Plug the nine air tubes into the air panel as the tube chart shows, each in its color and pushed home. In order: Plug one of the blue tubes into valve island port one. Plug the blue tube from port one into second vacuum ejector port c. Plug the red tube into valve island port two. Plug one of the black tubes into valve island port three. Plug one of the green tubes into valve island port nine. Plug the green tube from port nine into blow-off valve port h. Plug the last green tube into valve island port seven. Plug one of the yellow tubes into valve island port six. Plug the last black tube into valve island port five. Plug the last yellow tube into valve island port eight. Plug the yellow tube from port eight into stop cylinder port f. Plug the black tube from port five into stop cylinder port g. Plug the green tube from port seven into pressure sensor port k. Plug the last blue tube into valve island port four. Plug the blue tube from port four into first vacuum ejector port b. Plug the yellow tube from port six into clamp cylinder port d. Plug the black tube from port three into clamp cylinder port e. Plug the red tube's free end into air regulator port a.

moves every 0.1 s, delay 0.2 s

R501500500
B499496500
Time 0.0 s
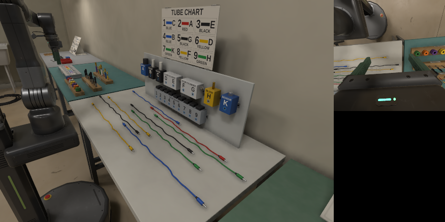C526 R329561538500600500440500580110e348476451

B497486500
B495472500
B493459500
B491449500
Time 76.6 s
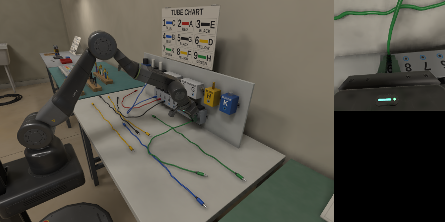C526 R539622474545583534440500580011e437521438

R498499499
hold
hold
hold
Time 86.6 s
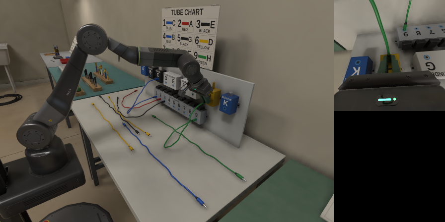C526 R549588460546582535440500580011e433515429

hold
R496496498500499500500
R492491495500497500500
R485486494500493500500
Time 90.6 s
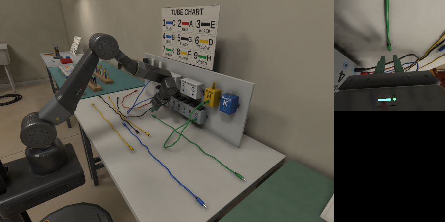C526 R480626509460582542428500431022e433524452

R499500499
R498506499
R498513499
R498518499
R499519499500499499500
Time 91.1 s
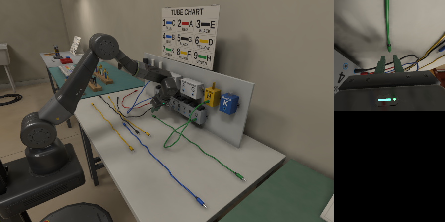C526 R479628509460582542428500431022e433525453

R499516499
R499510500
hold
hold
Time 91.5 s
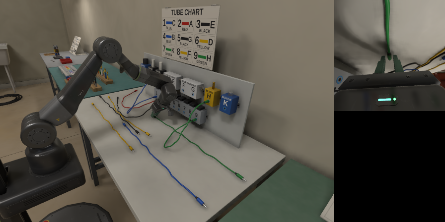C526 R479636508460582541428500430022e436528454

R499500499500500500478
hold
hold
hold
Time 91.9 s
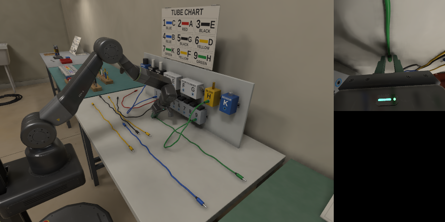C526 R479636508460582541428500430021e436528455

R499500500
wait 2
R499492500500503500500
R499482499500506500500
R493472493500509500500
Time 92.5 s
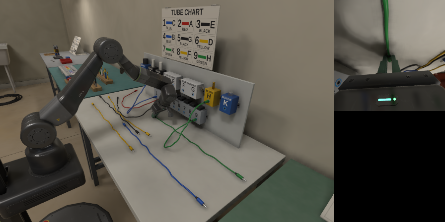C526 R479636508460582541428500431011e436528455

R487467487500511500500
R483460485500511499500
R481455485500510500500
R482451487500509500500
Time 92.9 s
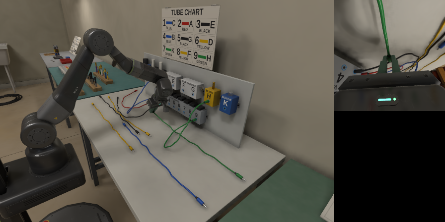C526 R476624505467582547419500442011e429520449

R484449489500508500500
R484448490500508500500
R485448490500509501500
R486449490500509501500
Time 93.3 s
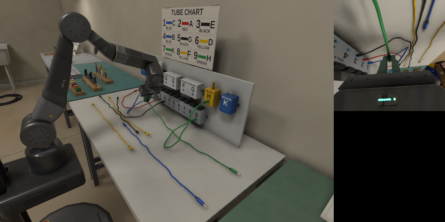C526 R469603499474582551411501454011e413506438

R487452490500509500500
R490459491500509500500
R495467491500510500500
R502477492500512500500
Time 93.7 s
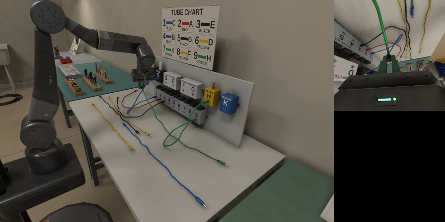C526 R463581495481582554406501467011e397498428

R507486493500513500500
R512496494500514500500
R518505495500515500500
R524516495500517500500
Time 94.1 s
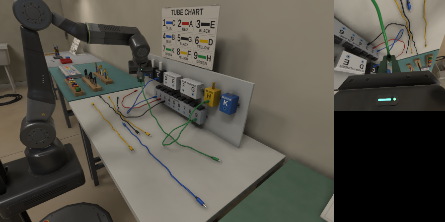C526 R465573492491582557401500484011e389495422

R528524495500518500500
R532531496500518500500
R534534496499519499500
R535536496499519499500
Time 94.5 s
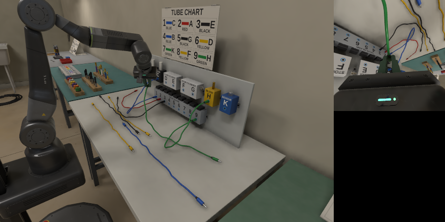C526 R476581490505582557400499510011e392496423

R535536496500519499500
R535536495500519499500
R534536495500519500500
R534535495500519500500
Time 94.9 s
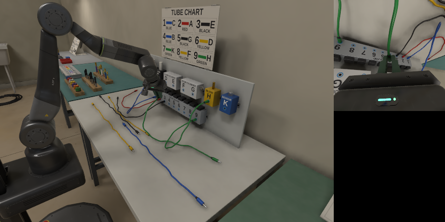C526 R492597489521582553407500537011e403500429

R534535495500519499500
R533532497500518499500
R530527500500517499500
R526521504499516499500
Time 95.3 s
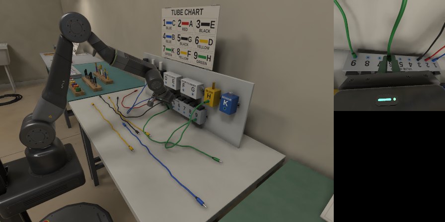C526 R507613487535582545421499562011e415506436

R521515507500513499500
R514509508500509499500
R508504505500506499500
hold
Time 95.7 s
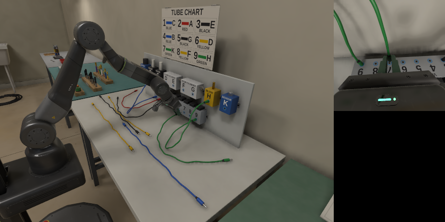C526 R518621489544582537436500577011e423513443

R500500501
hold
R499499500
hold
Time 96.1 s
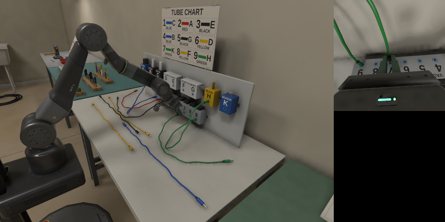C526 R519622490546582535439500579011e425515445

hold
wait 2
R501499501500501500500
R504499503501501499500
R506500505
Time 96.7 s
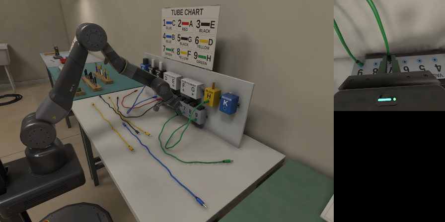C526 R519622490546582535439500579011e425515445

R507499506
R508498506
R509498506
R509499506
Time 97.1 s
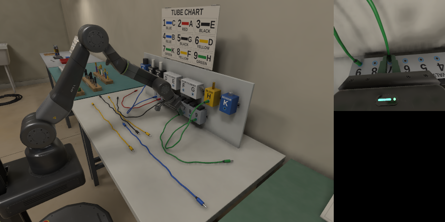C526 R521622492546582535440500580011e426516446

R510499507
hold
hold
R501499500
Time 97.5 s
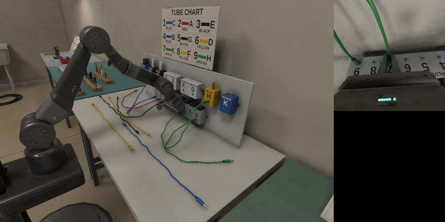C526 R523622494545582534440500580011e428518447

R498499498
hold
hold
hold
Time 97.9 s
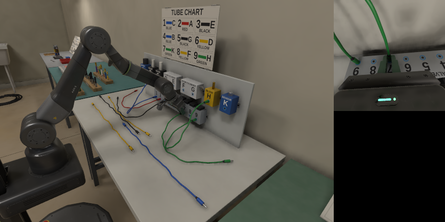C526 R524622494546581535440500580011e427517447

hold
R498499498500500500511
hold
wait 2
R498498499500501500500
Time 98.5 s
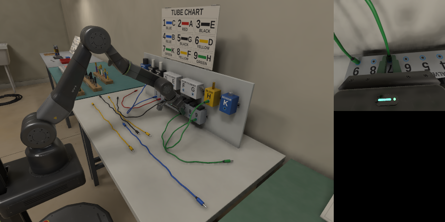C526 R523622494547581535440500580022e427517447

R495494497500503500500
R491488493500505500500
R484481488500508500500
R479478483500512500500
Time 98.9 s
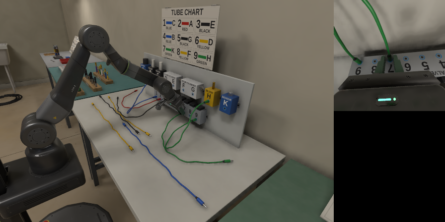C526 R522621492547581534442500582022e426516447

R478481482500516500500
R479487484500518500500
R480492485500519500500
R480495485500519500500
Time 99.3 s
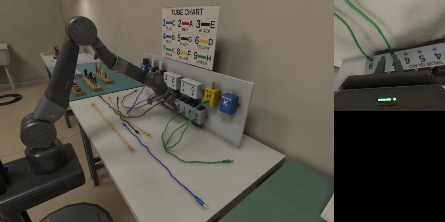C526 R514612485553581524459500591022e417509443

R480499485500519500500
R480501485500520500500
R480504485500520500500
R480506485500519500500
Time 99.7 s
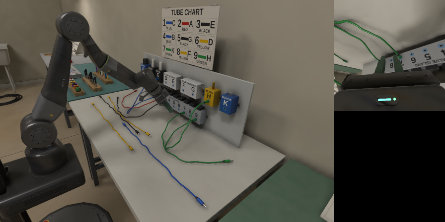C526 R505611479558581508486500599022e410506441

R479508484500519500500
R478510484500520501500
R478512485500520501500
R479512485500519500500
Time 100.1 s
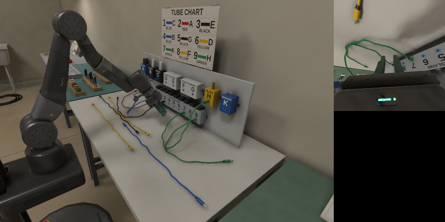C526 R497614472557581491516500599022e407505441

R478512485500519500500
R478512484501519500500
R478512485500519500500
R478512485500519501500
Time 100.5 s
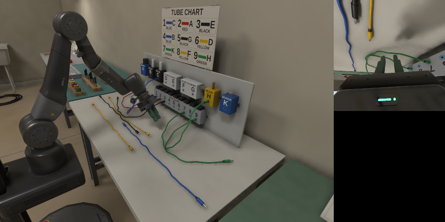C526 R487620466552582475544500590022e406505444

R480511487500517501500
R483509489500515500500
R487506492500511500500
R492503494500506500500
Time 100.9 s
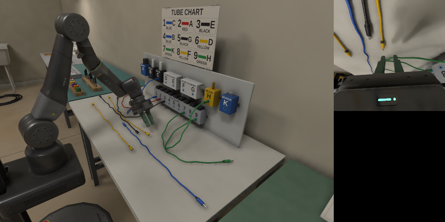C526 R479625460543582463566500575022e407507448

R496501497500503500500
hold
hold
hold
